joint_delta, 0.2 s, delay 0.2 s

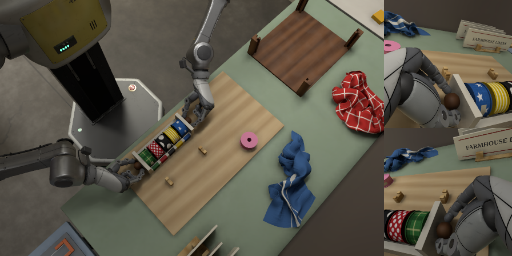R joints 10 53 -40 132 33 -42 83, 495 -125 58, -7 76 -64, 100 1 -10, 17, tips 15 27 134, 17 74 136, 7 47 73, -11 46 65. L joints 25 66 -69 124 -18 -23 135, 493 121 56, 4 -77 -64, -100 0 -5, 17, tips 15 -28 134, 16 -74 136, 7 -47 73, -11 -45 65. Torso joints 760. Base. Camera 798 -164 1093, -25 24 -94, 69 72 0

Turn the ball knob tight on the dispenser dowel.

R398431532479325626414499t500500500i499500500m500500506r501498506 L710548321526765505498501t500500500i500500500m500499504r500502506 B500500500
